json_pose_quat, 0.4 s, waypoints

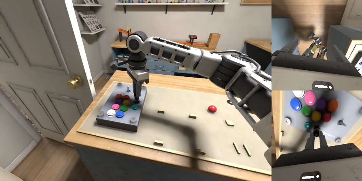R 497 -168 113, 0 0 -100, 100 7 0, 17. L 250 359 195, 0 0 -100, 71 -70 0, 110. Base. Camera 122 -29 416, 76 -27 -59, -34 -94 0
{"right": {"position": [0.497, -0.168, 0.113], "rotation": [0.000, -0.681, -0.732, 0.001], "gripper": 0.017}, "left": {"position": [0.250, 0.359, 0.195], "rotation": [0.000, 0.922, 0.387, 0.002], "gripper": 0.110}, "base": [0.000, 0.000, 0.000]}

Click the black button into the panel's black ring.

{"right": {"position": [0.497, -0.168, 0.085], "gripper": 0.012}, "left": {"position": [0.250, 0.359, 0.194]}}
